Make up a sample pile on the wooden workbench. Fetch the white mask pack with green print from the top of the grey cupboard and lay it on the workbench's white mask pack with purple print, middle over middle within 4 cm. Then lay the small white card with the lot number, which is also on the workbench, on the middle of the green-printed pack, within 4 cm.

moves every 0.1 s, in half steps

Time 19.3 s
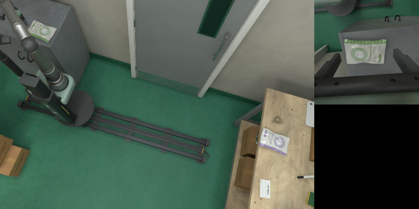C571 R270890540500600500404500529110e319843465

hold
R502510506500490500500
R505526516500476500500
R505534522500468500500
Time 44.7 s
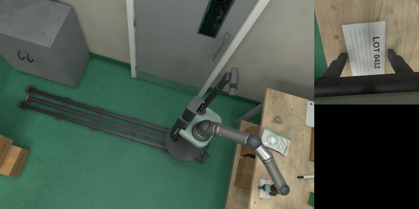C571 R728953243500600500599500483087e679871316

R500500500500500500497
hold
R500500500500500500497
hold
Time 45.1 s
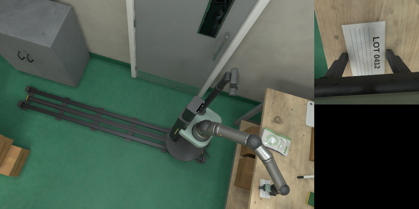C571 R728953243500600500599500483081e679871316

R500500500500500500497
hold
R500500500500500500497
hold
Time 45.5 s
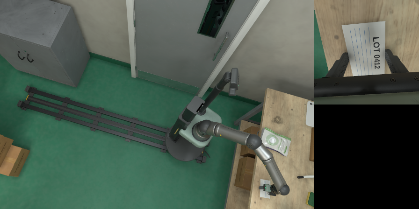C571 R728953243500600500599500483075e679871316

hold
R500494500
R500462502
R502428506
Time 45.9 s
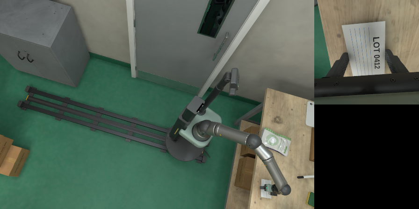C571 R729947244500600500599500483076e679870316

R509418524
R514430537
R510460528
hold
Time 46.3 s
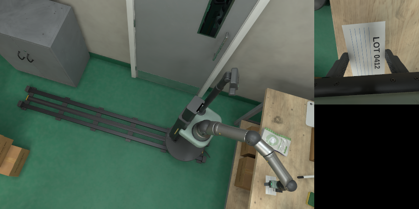C571 R731935249500600500599500483076e676866321

hold
hold
R512498533500484500500
R524498567500468500500
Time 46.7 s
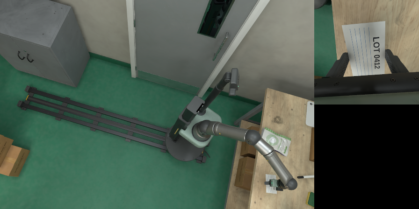C571 R732935254500600500600500492076e676865322

R528496581500464500500
R528498577500464500500
R528496579500464500500
R528496579500464500500
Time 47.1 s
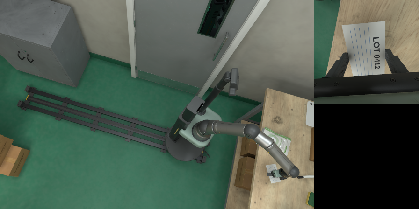C571 R739934272500600500598500520076e673860331

R528496577500464500500
R528496579502462500500
R528496579502464500500
R528498577500464500500
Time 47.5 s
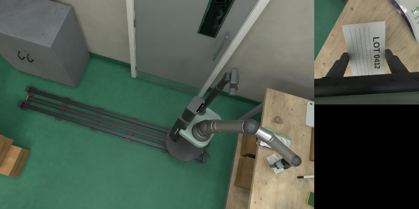C571 R745933289500600500588500547076e671857337

R528498577500464500500
R528496577500464500500
R528496579500464500500
R528498579500464500500
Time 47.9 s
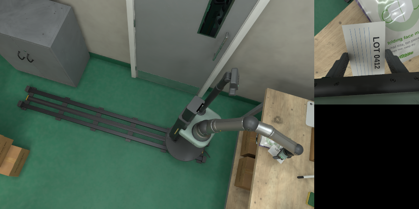C571 R752933306500600500572500570076e671856342

R528498577500464500500
R528498577502464500500
R528502577502464500500
R528508573500466500500e513506525
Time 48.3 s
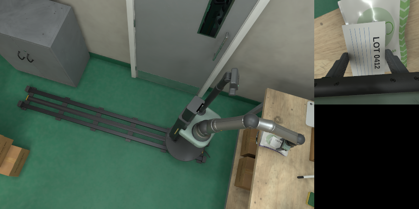C571 R758933323500600500549499587076e672856346

R519524553500474500500
R510538530500484500500
R505536512500492500500
R502524506
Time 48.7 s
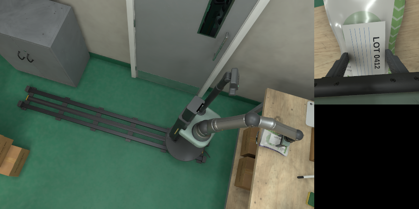C571 R760940330500600500539500592076e675858349

R500512500
R500504498
hold
hold
R500500500500500500518
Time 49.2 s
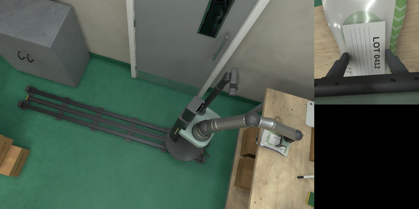C571 R760941330500600500540500592076e675858349

hold
hold
hold
R500492500
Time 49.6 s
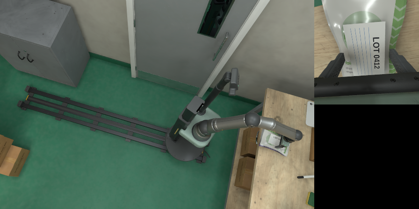C571 R760941330500600500540500592094e675858349

R500454500
R500414500
R500396500
R500396500
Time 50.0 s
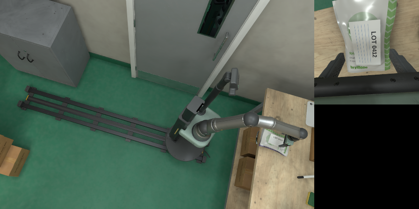C571 R760925330501600500540500592094e672856349

R500398500
R500404500
R500442500
hold
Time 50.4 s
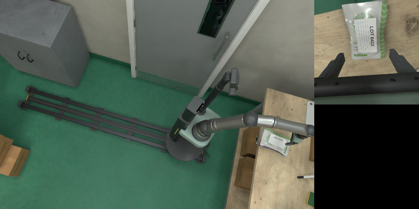C571 R760906330501600500540500592094e672856349

R500502500
hold
hold
hold
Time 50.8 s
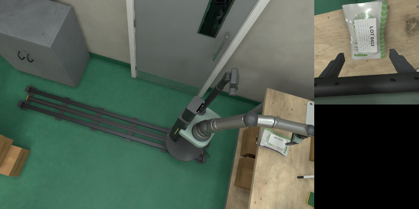C571 R760906330500600500540500592094e672856349

R500500500
hold
hold
hold
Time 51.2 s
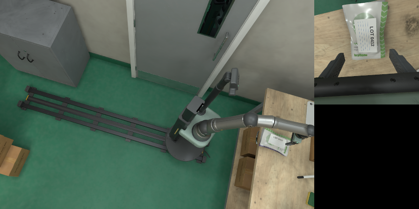C571 R760906330500600500540500592094e672856349

done
